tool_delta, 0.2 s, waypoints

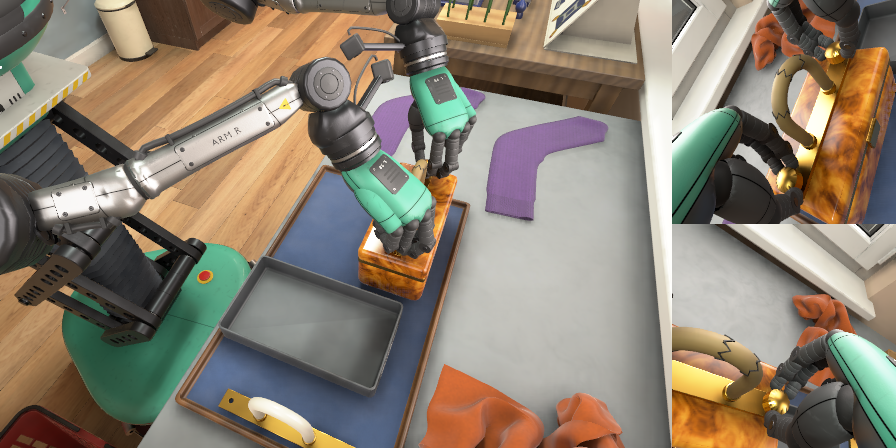R 68 422 319, 0 100 0, 81 0 -58, 18, tips 15 31 124, 23 64 125, 6 64 124, -10 40 63, -21 39 57. L 128 424 462, 1 100 0, -41 0 91, 17, tips 14 -30 124, 23 -61 124, 6 -64 124, -10 -40 62, -21 -40 56. Camera 1270, -2 78 63, 100 3 0

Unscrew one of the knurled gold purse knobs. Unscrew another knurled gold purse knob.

R500499499500501442485t501511497i499493498m500496499r500500498l501501498 L500499499500500452485t502482494i499509497m499509497r500500498l500500499
